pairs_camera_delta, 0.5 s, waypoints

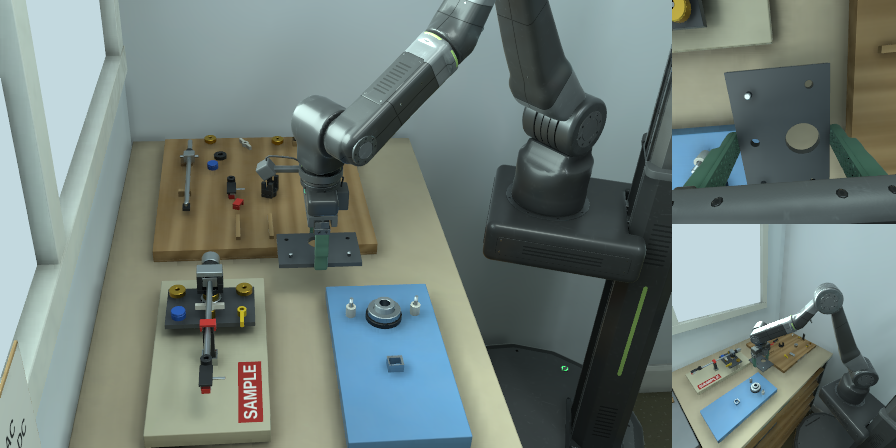R -29 35 1395, -4 83 56, -10 -56 82, 87. Base. Camera 888, 4 -83 -55

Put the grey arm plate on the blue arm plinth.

position x=+94 y=+52 z=-96 rotation rx=+0.0 ry=+0.4 rz=+0.3 grip=-10 | base forward=+0 left=+0 turn_left=+0.0
